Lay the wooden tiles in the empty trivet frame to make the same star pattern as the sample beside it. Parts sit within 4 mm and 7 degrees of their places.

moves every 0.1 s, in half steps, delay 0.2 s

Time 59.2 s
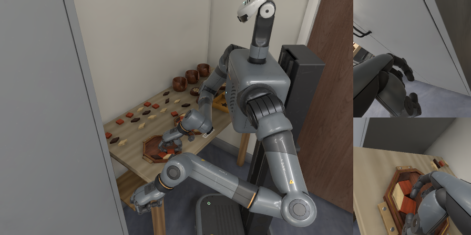C537 R488713464499600502401499511020t517521608i526571610m506544566r487541559e541677546 L472692373500600499599500516013t517474608i526433609m506456574r487460567e581658347

hold
Rm500500502r500500502
hold
Rm500500501r500500502
R500492500t500502500m500500503r500500503
R500480500500502500500t501504499i500497499m500500502r500500502
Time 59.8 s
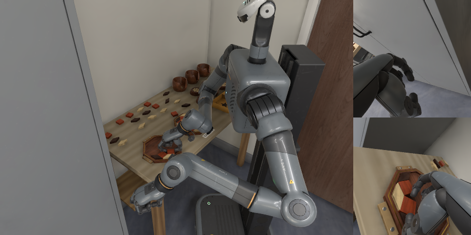C537 R488713464499600502401499511020t517521608i526572609m506543572r487541564e541677546 L472692373500600499599500516013t517474608i526433609m506456574r487460567e581658347

R487468505500506500500t501502500i500498500m500500502r500500502e486496496
R462458514500510500500t500501500i500499500e477492495
R435464522499514498500t500503499i500497499m500500499r500500499e472490495
R414480531499516498500t500499500i500499500m500500501r500499500e469488494
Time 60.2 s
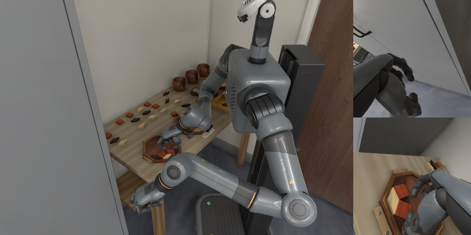C537 R486708465499600502401499514016t518523608i526570609m506543574r487540567e540677546 L472692373500600499599500516013t517474608i526433609m506456574r487460567e581658347

R403492535500516500500t500502499i500497499m500500499r500500499e470486496
R401498536501516502500t500500501i500500501m500500501r500500501e469486494
R401500536498516501500t500501500i500499500r500501500e466486492
R403500535498516501500i500501501r500500501e465484490
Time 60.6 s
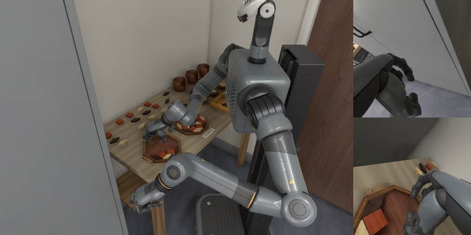C537 R467704472500600502403500525014t518525607i526567608m506543574r487540566e533674544 L472692373500600499599500516013t517474608i526433609m506456574r487460567e581658347

R401500536501516502500e463482486
R401500536501516502500e463480482
R402502538498518501500e462478480
R404502537498518501500e460476477
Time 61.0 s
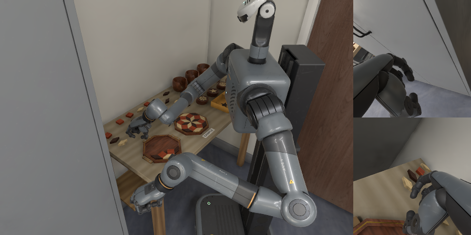C537 R443704481501600502408500538014t518525607i526568609m506543575r487540567e523669541 L472692373500600499599500516013t517474608i526433609m506456574r487460567e581658347

R406506533499516503500e458476473
R413512532501514502500e461476471
R429512525501512502500e469478473
R452510517499508503500
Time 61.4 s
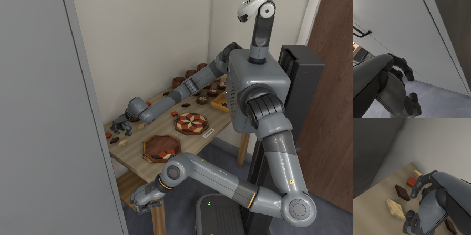C537 R426705487501600501412500548014t518525607i526568609m506543575r487540567e516665537 L472692373500600499599500516013t517474608i526433609m506456574r487460567e581658347

R475508509499504503500
hold
hold
hold
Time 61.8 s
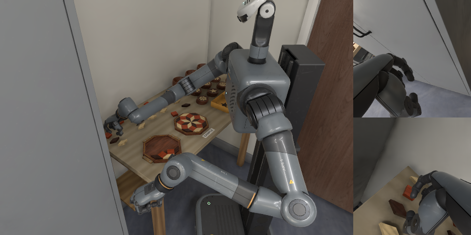C537 R416707491500600500415500553014t518525607i526568609m506543575r487540567e511662532 L472692373500600499599500516013t517474608i526433609m506456574r487460567e581658347

hold
R499506498
R497514495
R496528493
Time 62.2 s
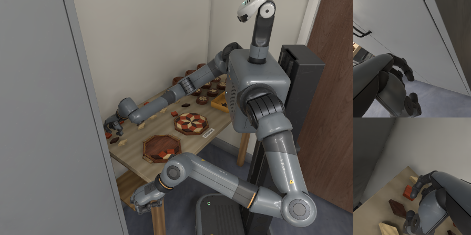C537 R416708491500600500415500553014t518525607i526568609m506543575r487540567e511662532 L472692373500600499599500516013t517474608i526433609m506456574r487460567e581658347

R496536493
R497532495
R499522498
hold
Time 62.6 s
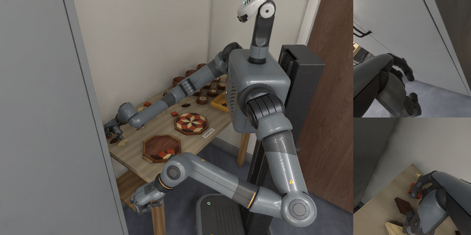C537 R416714489500600500415500553014t518525607i526568609m506543575r487540567e511663529 L472692373500600499599500516013t517474608i526433609m506456574r487460567e581658347

hold
R500500500
Rt500505500i500495500
hold
Ri500495500
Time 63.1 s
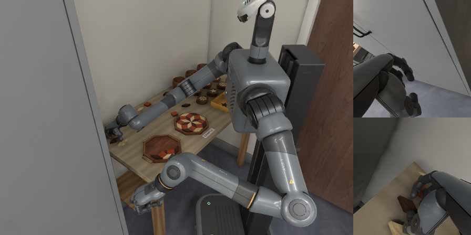C537 R416716489500600500415500553014t518525607i526568609m506543575r487540567e512663529 L472692373500600499599500516013t517474608i526433609m506456574r487460567e581658347

Ri500495500
Rt500498500i500499499r500500499
Rt500501499i500496498m500500498r500500498
Rt501503498m500500497r500500497
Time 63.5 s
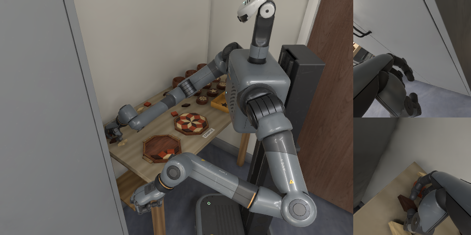C537 R415716489500600500415500553008t517529608i525563610m506543575r487540567e511663529 L472692373500600499599500516013t517474608i526433609m506456574r487460567e581658347

Rt501505498i500495498m500500497r500500497
Rt501506498i500494498m500500497r500500497
Rt500507498m500500497r500500497
Ri499493497m500500497r500500497
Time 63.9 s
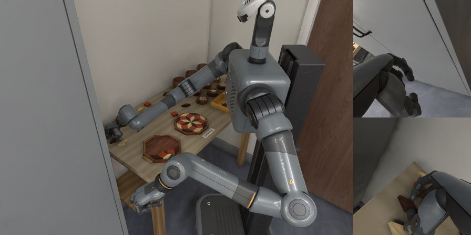C537 R415716489500600500415500553008t518528607i525562609m506543572r487540564e511663529 L472692373500600499599500516013t517474608i526433609m506456574r487460567e581658347

R500494500t501508497i500492497m500500497r500500497
R500482500
R508468498500494500500m500500497r500501497
R521454493500480500500
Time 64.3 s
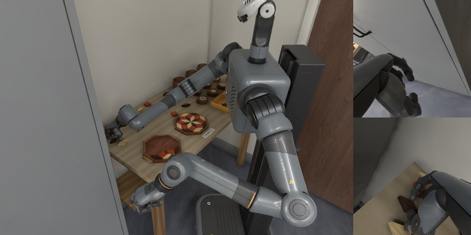C537 R416715489500600500415500553008t517528608i525562609m506544568r487540560e511663529 L472692373500600499599500516013t517474608i526433609m506456574r487460567e581658347

R539456488500468500500
R555468483500464500500t501509497m500501498r500501499e527506553
R565484480500464500500e531508552
R567494477500464500500e532508546
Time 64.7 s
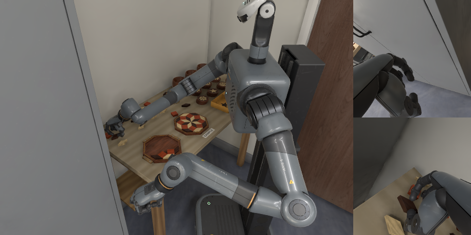C537 R421706487499600500407499538008t517528608i525562610m506544566r487541558e515664538 L472692373500600499599500516013t517474608i526433609m506456574r487460567e581658347

R567500477499466498500
R567500477499466498500
R565500478500464500500
R565500478500464500500
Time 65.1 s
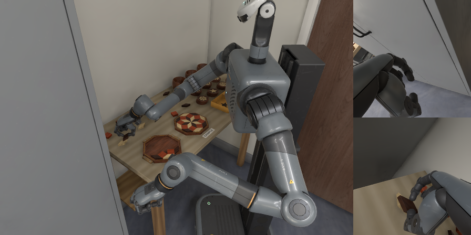C537 R436705482499600500401499512008t517529608i525562610m506545564r487542557e523666547 L472692373500600499599500516013t517474608i526433609m506456574r487460567e581658347

R567500477501466497500
R567500477501466497500
R565502478499464498500e523490533
R565502478499464498500e521488534
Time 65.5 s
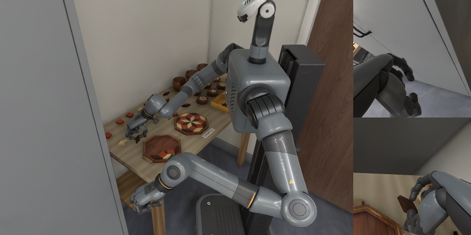C537 R450705477499600501401499486008t517529608i525562610m506545564r487542557e529666554 L472692373500600499599500516013t517474608i526433609m506456574r487460567e581658347

R568504478500464500500e521490530
R567508477500464500500e521492525
R565510478499466498500e519490522
R564514479499466498500
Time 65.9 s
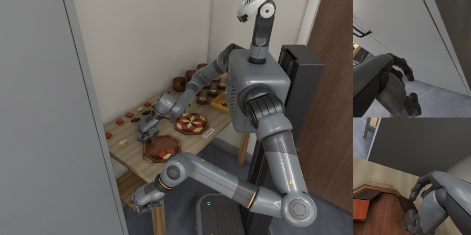C537 R465706472499600501409499459008t517529608i525562610m506545564r487542557e534664561 L472692373500600499599500516013t517474608i526433609m506456574r487460567e581658347

R554514482500470500500
R539514488500478500500
R523508492499488498500
R510504497
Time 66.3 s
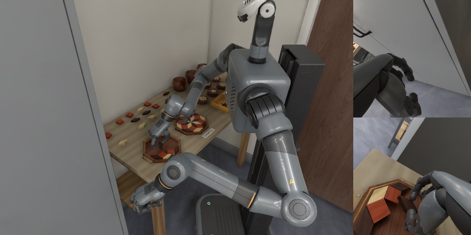C537 R477708468499600501421499439008t517529608i525562610m506545564r487542557e537662564 L472692373500600499599500516013t517474608i526433609m506456574r487460567e581657347

hold
hold
hold
R498502501
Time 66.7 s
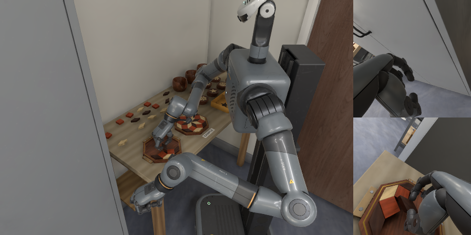C537 R479709467500600500423500437008t517529608i525562610m506545564r487542557e538662564 L472692373500600499599500516013t517474608i526433609m506456574r487460567e581657347

R496506502498502501500
R498512501
R500514500
R502514495
R502514492
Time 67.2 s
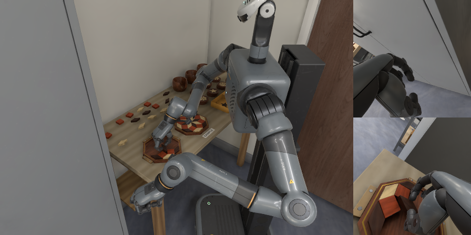C537 R479712467499600500422499437008t517529608i525562610m506545564r487542557e539663564 L472692373500600499599500516013t517474608i526433609m506456574r487460567e581657347

R503510494
hold
hold
R500500500
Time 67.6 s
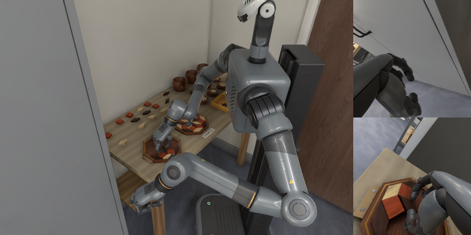C537 R479713466499600500422499437008t517529608i525562610m506545564r487542557e539664563 L472692373500600499599500516013t517474608i526433609m506456574r487460567e581657347

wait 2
Rt501504498i500496498
Rt500501500i500499500
Rt500499500i500501500
Rt500498500i500502500
Rt500497500i500503500
Rt500497500i500504500
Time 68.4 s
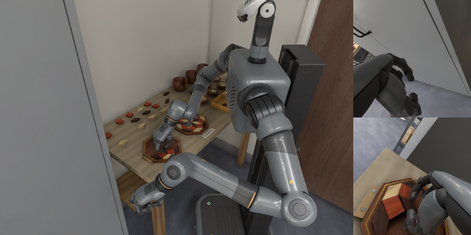C537 R479713466499600500422499437009t517528608i525562610m506545564r487542557e539664563 L472692373500600499599500516013t517474608i526433609m506456574r487460567e581657347

Rt500499500i500504500
hold
Ri500501500
hold
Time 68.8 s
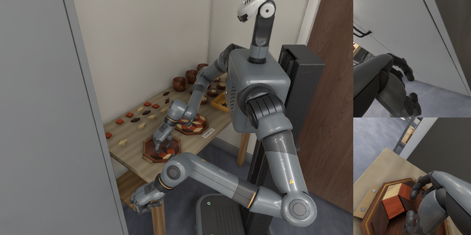C537 R479713466499600500422499437013t517525608i526566609m506545564r487542557e539664563 L472692373500600499599500516013t517474608i526433609m506456574r487460567e581657347

hold
R500486500500502500500
R497472504500508500500t500498500i500501500
R487462521500520500500t500499500i500502500m500499504r500499504
R476460543500530500500i500501500m500500506r500499505
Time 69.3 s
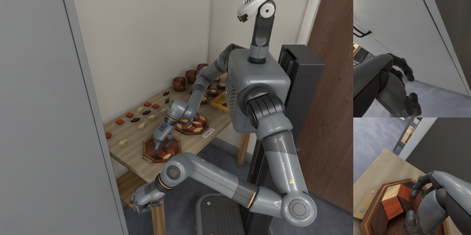C537 R479711466499600499421499438013t517526608i526567609m506545564r487542557e539664563 L472692373500600499599500516013t517474608i526433609m506456574r487460567e581657347

R467472560500536500500m500500506r500499505
R462486567502536499500m500500506r500499505
R459496571502536499500m500500505r500499505e511490517
R457500572500538500500e511490517
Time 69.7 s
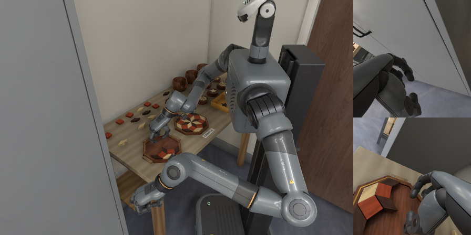C537 R473704478499600500408499461015t517525608i526568609m506544571r487541563e541663566 L472692373500600499599500516013t517474608i526433609m506456574r487460567e581657347

R457500572501538502500
R460500572503538501500
R460502572502538499500
R457502572500538500500
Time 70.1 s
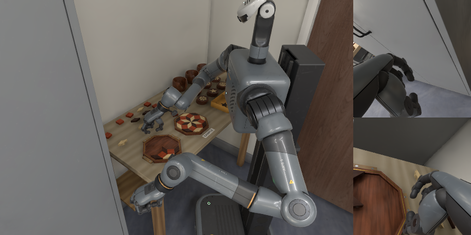C537 R465704492499600500401499485015t517525608i526568609m506544574r487540567e543661568 L472692373500600499599500516013t517474608i526433609m506456574r487460567e581658347

R459502571500536500500
R459504571500536500500
R458508569501536502500e495498498
R462512564503534501500
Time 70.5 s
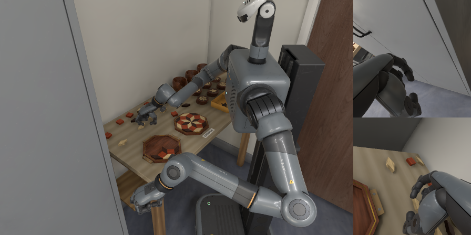C537 R456705507500600500401500513015t517525608i526568609m506544574r487540567e545661569 L472692373500600499599500516013t517474608i526433609m506456574r487460567e581658347

R471510550502528499500
R482510533500518500500
R490504515501508502500
R497502504
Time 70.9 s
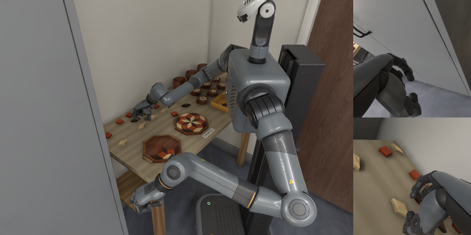C537 R448707520500600500406500535015t517525608i526568609m506544574r487540567e544661568 L472692373500600499599500516013t517474608i526433609m506456574r487460567e581658347

hold
R502500499500500500500
hold
R500506496
R498514492
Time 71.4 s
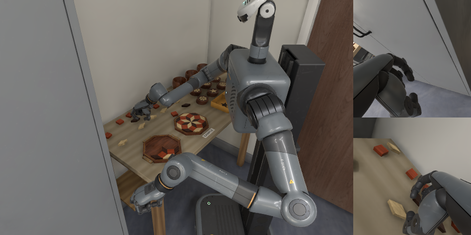C537 R448707521499600500407499537015t517525608i526568609m506544574r487540567e543662568 L472692373500600499599500516013t517474608i526433609m506456574r487460567e581658347

R499526489
R499536489
R501534493
R501522497
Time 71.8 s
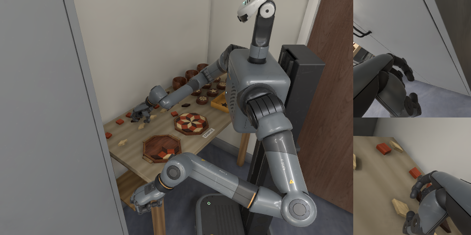C537 R447713519500600500407499537015t517525608i526568609m506544574r487540567e543664565 L472692373500600499599500516013t517474608i526433609m506456574r487460567e581658347

R500512500
hold
hold
Rt500503500i500497500
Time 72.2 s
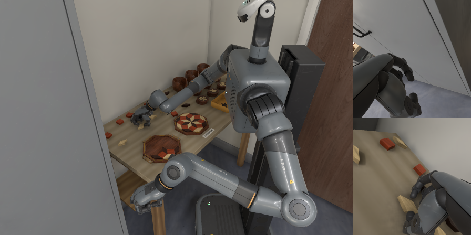C537 R447716519499600501407499537015t517525608i526568609m506544574r487540567e543665564 L472692373500600499599500516013t517474608i526433609m506456574r487460567e581658347

Rt500505500i499494500
hold
Ri499494500
Rt500498499i500499499
Rt501500498i500497497m500500499r500500499
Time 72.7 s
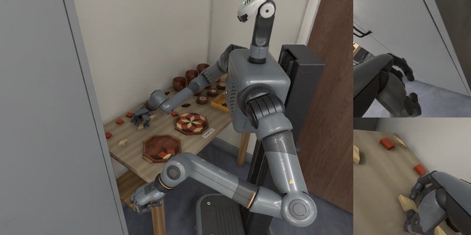C537 R447716519499600500407499537008t517529608i525563610m506544574r487540567e543665565 L472692373500600499599500516013t517474608i526433609m506456574r487460567e581658347

Rt501502498i500497498m500500497r500500498
Rt501503499i500496499r500500497
Rt500504499i500495499m500500497r500500497
Rt500505499i500494498m500500497r500500497
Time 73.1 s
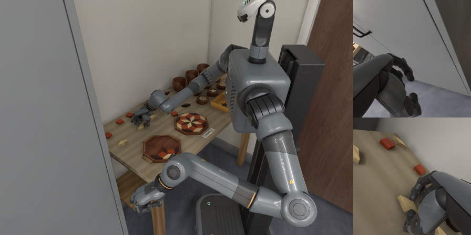C537 R447716519499600500407499537009t518528607i525562609m506544572r487540565e543665565 L472692373500600499599500516013t517474608i526433609m506456574r487460567e581658347

Rt500506498i499493497m500500497r500500497
R500498500t500507498i499492497m500500497r500500497
R500490500
R502476499t501508497i499491496m500500497r500501498
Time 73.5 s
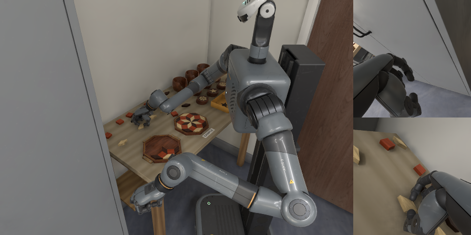C537 R447716519499600500407499537008t517528608i525562609m506544569r487540562e543665565 L472692373500600499599500516013t517474608i526433609m506456574r487460567e581658347

R508458486500496500500e493488508
R517448468500492500500e490488508
R530458442500490500500m500501498r500501498e491500496
R539476421500488500500
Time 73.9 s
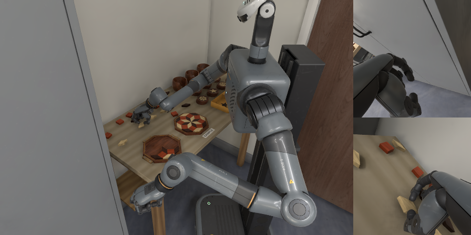C537 R449709516499600500406499535008t517528608i525561610m506544566r487541559e542663566 L472692373500600499599500516013t517474608i526433609m506456574r487460567e581658347

R543490412500488500500
R545496411499486498500m500500499r500501499
R546500413499486498500
R546502413500488500500e483520466
